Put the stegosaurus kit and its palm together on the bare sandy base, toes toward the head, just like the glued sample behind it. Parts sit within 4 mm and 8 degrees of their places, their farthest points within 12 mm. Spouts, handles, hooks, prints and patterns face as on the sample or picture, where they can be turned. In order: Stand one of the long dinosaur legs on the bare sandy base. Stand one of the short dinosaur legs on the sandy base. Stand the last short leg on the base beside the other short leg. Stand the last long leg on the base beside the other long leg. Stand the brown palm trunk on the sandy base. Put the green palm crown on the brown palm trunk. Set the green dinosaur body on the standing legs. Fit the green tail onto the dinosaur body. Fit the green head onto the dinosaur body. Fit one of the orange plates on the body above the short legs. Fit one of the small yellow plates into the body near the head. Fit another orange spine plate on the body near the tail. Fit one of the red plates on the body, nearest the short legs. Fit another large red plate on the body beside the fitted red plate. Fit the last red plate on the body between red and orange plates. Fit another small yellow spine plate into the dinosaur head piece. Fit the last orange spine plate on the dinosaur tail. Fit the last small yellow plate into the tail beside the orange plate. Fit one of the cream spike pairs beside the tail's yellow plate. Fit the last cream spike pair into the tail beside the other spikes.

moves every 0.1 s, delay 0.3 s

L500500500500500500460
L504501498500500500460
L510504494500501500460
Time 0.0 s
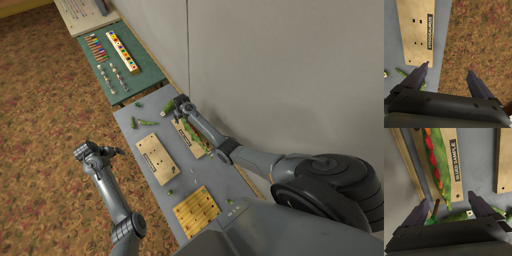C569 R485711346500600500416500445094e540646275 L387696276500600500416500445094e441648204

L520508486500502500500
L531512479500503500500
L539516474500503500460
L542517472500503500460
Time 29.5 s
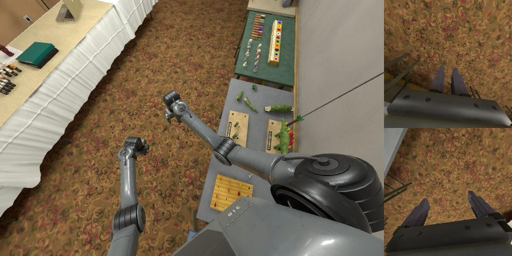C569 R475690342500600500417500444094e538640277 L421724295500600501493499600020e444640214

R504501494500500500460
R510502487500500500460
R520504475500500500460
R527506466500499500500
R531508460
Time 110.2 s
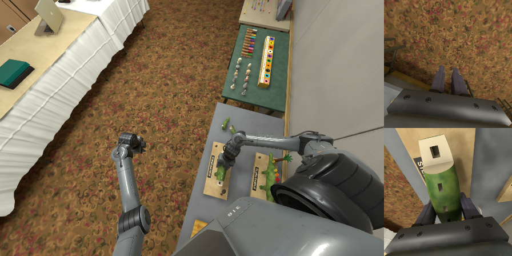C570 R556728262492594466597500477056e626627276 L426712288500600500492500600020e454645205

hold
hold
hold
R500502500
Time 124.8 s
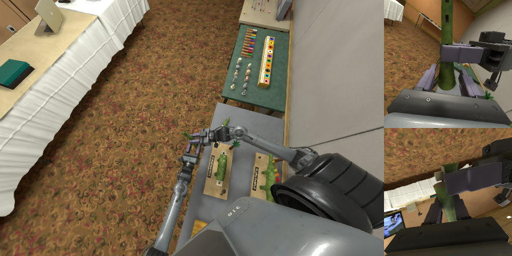C570 R501695301412547501489481402030e621637261 L511703298528508596588458478056e473655170

L501499500500500500490
L502499500500500501490
L502499500500501501490
hold
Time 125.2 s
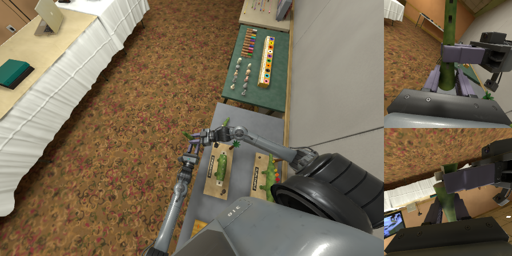C570 R502695301411546501490481402030e622637260 L511703298528508596588458478038e473655170

hold
hold
hold
hold
hold
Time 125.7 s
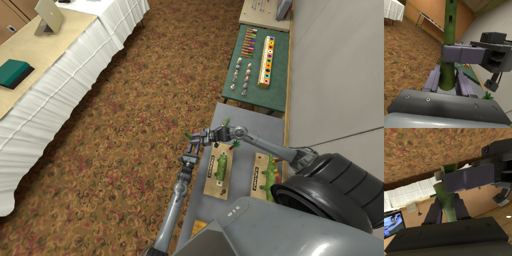C570 R502695301411546501489481402030e622637261 L511703298528509596588458478037e473655170

hold
hold
R499500500500500500517
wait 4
L499500500
R502499500
R506497500
R513494500
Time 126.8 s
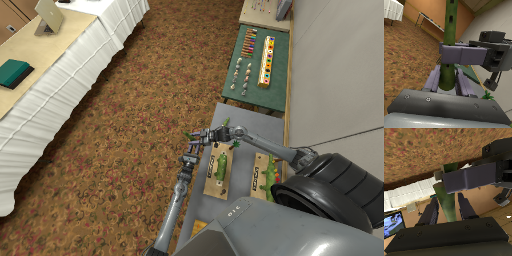C570 R501695301411546501489481402047e622637261 L512703298528509596588459478037e473655170

R521490501
R529489504500500499471e520484496
R535490510e522480498
R539492516 L500497500e504500497
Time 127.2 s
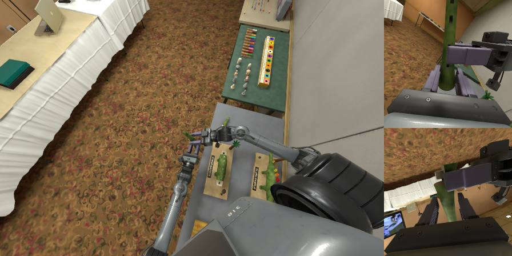C570 R504694301411546500490481402047e624635260 L511703298528509595588459478037e473655170

R543493522 L500491500
R545495524 L501480500
R543496523 L500468500
R538497521 L500459500
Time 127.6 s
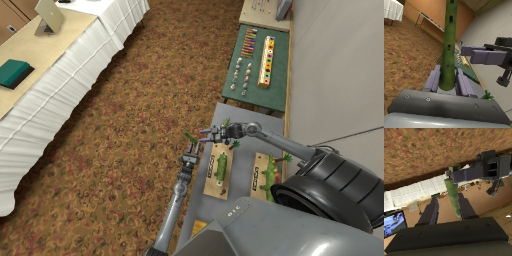C570 R519689305412547501489481402047e634627260 L511703298528509596588459478037e473655169

R531497517 L500456500
R522498512 L500454500
R513499507 L500453500e501498489
R506500503 L500457500
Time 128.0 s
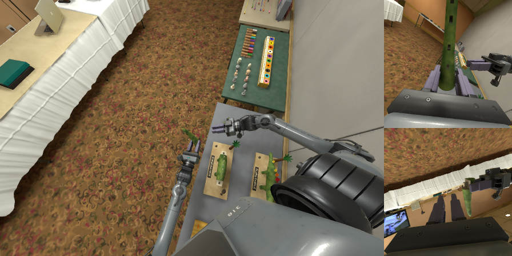C570 R538687315412547500489481402018e641617263 L511690298528509595588459478037e472654164

R502500501 L500463500
L499471500
L500481500
L501491500
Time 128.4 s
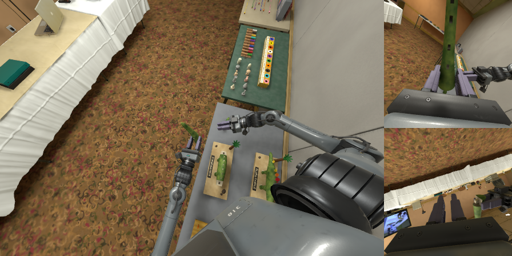C570 R545687319412547500489481402018e643614265 L512670298528509595588459478037e471654159

L500497500
hold
hold
hold
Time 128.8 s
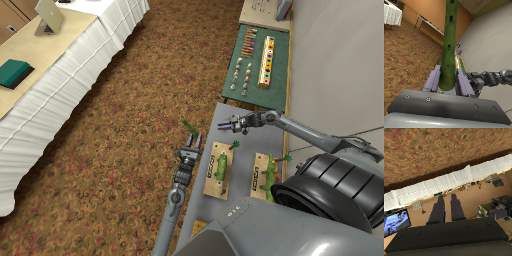C570 R545687319412547500489481402018e643613265 L511661298528509596588459478037e471654158

hold
L502501500
L506505499497500499500
L512510498493501498500e501501503
L516513497491501498500e499501505
L518516496488499497500e501501505
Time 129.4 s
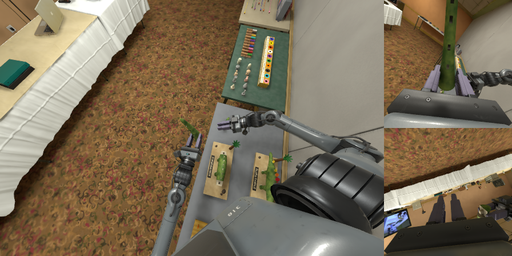C570 R544687319412547500489481402018e643613265 L512661298528509596588459478037e471654158

L520518494485498496500e504501506
L521519492482496496500e507501507
L520520490480493495500e510501510
L520521489478491493500e510501514
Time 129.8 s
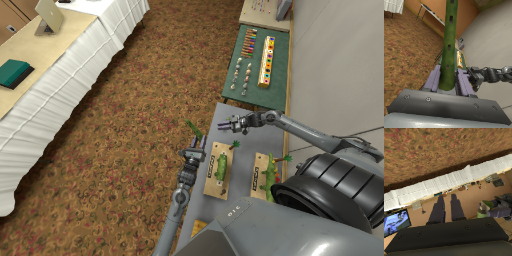C570 R544686319412547500489481402018e643613265 L518667297529521593586452484037e472654160

L519520488476489491500e508501520
L518519487475487490500e502501528
L518518485475486489500e494500534
L515516486477486488500e489499535
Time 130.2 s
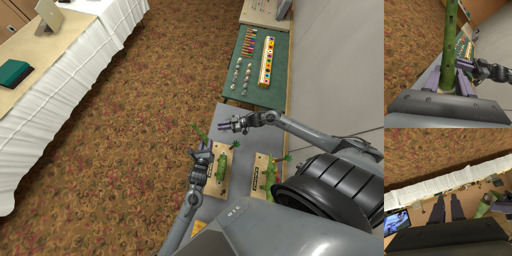C570 R545686319412547500489481402018e643613265 L527676293524545586582443508037e475654164

L512514487480487488500e489498529
L511512487482487488500e494498519
L512511487483487488500e501499509
L513510487484487487500e507500500
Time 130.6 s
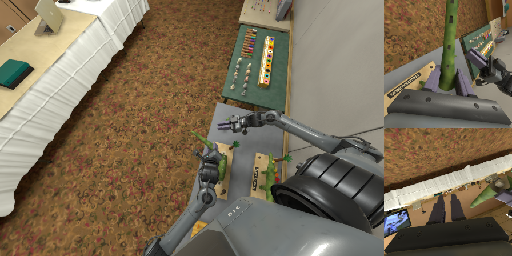C570 R545687319412547501489481402018e643613265 L535684287518570569566439545037e473654178

L513510486485486485500e512501492
L513511484486485485500e514501486
L512511484487485485500e514501484
L512509485489486485500e511501484
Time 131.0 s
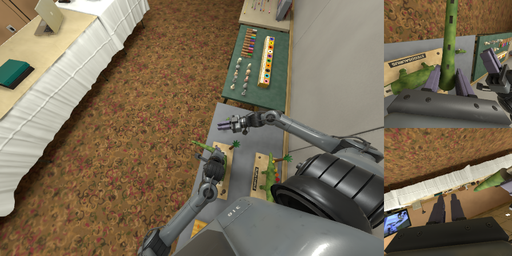C570 R544686319412547501489481402018e643613265 L540689281520583553542444571037e473654183

L511508485491487486500e508500484
L510508485492488488500e504500485
L508507487494488489500e501500487
L507506488495489490500e498501488
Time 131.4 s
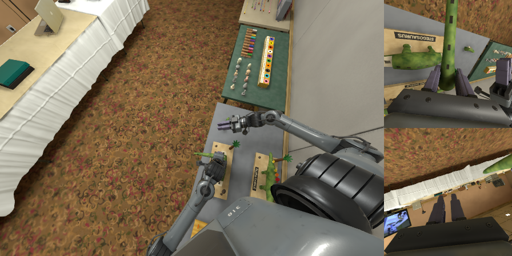C570 R544686319412547500489481402018e643613265 L546693274530586542512453588037e479654177

L506505489497491492500e496500491
L505504491498493494500e495500493
L503502494498495495500e496500496
L502501497
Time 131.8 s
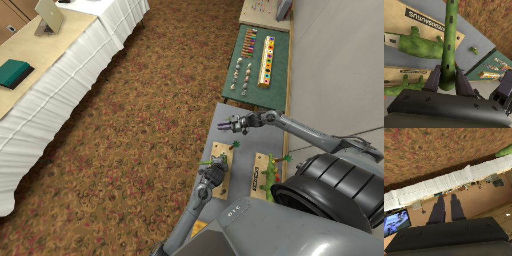C570 R544687319412547500489481402018e643614265 L550697268537584539488462592037e479654171

hold
hold
hold
hold
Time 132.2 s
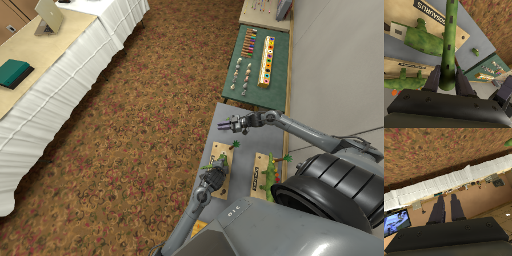C570 R544687319412547500489481402018e643613265 L551698265540582540479466591037e478654169

L500501499500499500500
L501501497499497501500e494501505
L501502495498496502500e489501510
L501503493497494503500e487500514
L501505490495492504500e485499518
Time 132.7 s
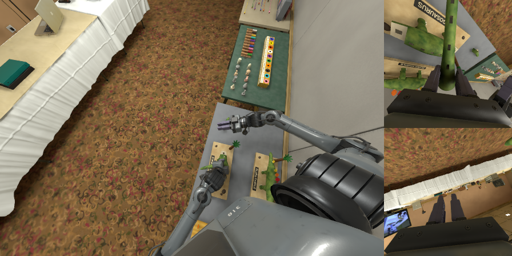C570 R544687319412547500489481402018e643613265 L552698265539583540478466591037e477654169

L501506488494490505500e484499525
L501507486493487505500e485497529
L501507483492484505500e490496529
L500506481490483505500e497496524
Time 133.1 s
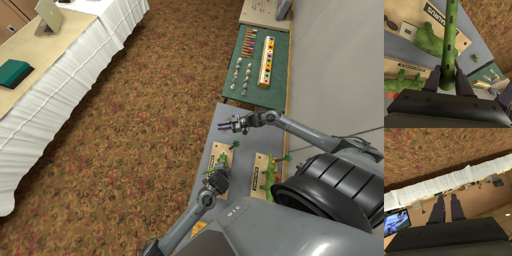C570 R545687319412547500489481402018e643613265 L552700261531587539470470590037e472654175

L499506480489481505500e504498516
L497506479488479505500e511499507
L497505477487477504500e516501497
L496504476486475502500
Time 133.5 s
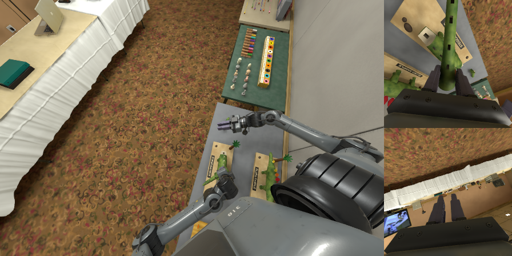C570 R544687319412547501489481402018e643613265 L552703254515593533450478584037e467653187

L496503475485474501500
L495502477486476501500e519502478
L495501482489480500500e516502478
L495500487492485499500e511501482
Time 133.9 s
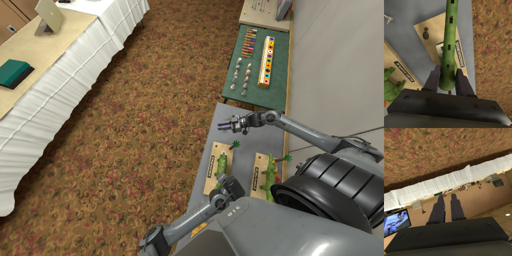C570 R544686319412547500489481402018e643613265 L551705243502599516423491564037e473653186

L497500492495491499500e506500488
L499500496498496500500e503500495
hold
hold
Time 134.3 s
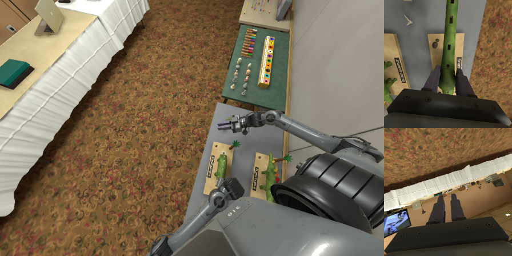C570 R544686319412547500489481402018e643613265 L549705236500600501409500541037e480654177

hold
L500503501
L500508501
L500515500
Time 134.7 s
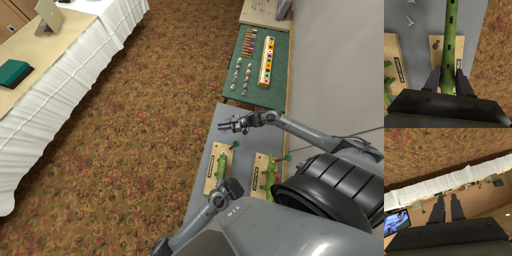C570 R544686319412547500489481402018e643613265 L549705235500600500408500539037e480654176

L500520499500500499500
L500521500
L499518501
L500512501
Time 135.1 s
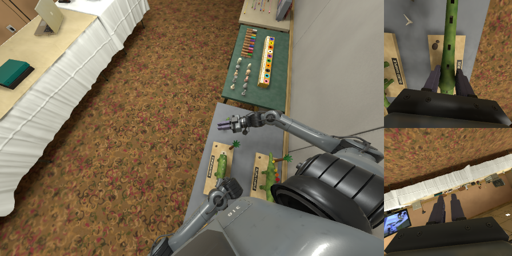C570 R545686319412547500489481402018e643613265 L549710235500600500408500539037e480654177

L500507500
L500504499
hold
L500500500
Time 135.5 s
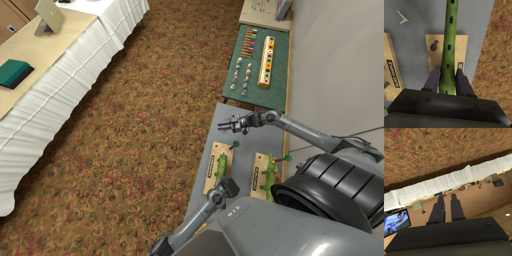C570 R544686319412547500489481402018e643613265 L549717236501600500408501539037e479654177

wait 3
R500501499
R498504496501498498500
R495509489502496495500
R493515481504492491500e497503503
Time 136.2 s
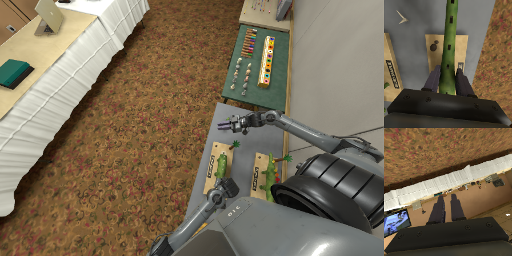C570 R544686319412547500489481402018e643613265 L549718235501600500408501539037e479654177

R492522473505488488500e495505504
R492525466507485485500e494505507
R496526461509481482500e494504508
R501526457511476481500e493505510
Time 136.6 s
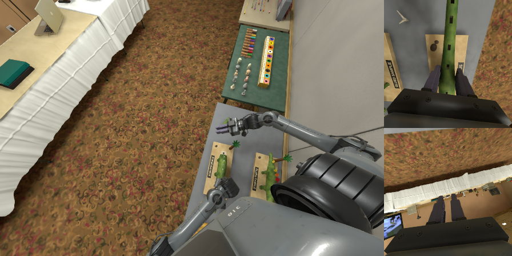C570 R542692313417556495497486401018e642614266 L549718235501600500408501539037e479654177

R507525457513473480500e492505511
R513521460514470480500e492505511
R517516465515467481500e491504512
R521512472516466482500e491504512
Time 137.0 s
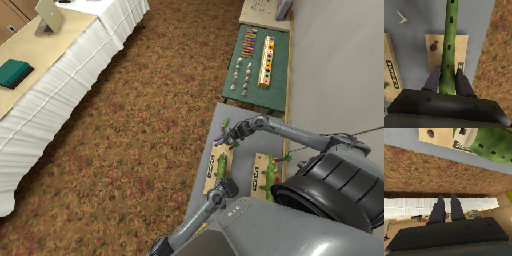C570 R542703295439577482527499404018e639616269 L549718235501600500408501539037e479654177

R523507480516467483500e492503511
R522502487515468485500
R519499493514470488500
R516498497512475490500
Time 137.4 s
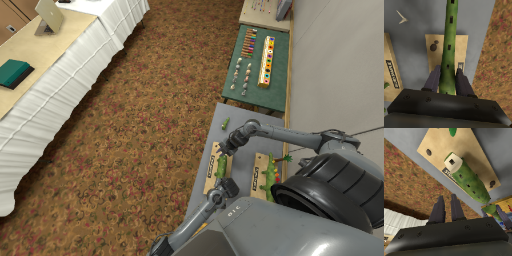C570 R550710281473595481571506429018e636618273 L549718235501600500408501539037e479654177

R512497500509480492500
R507496501507485494500
R504497501504492497500
R502499500501497499500
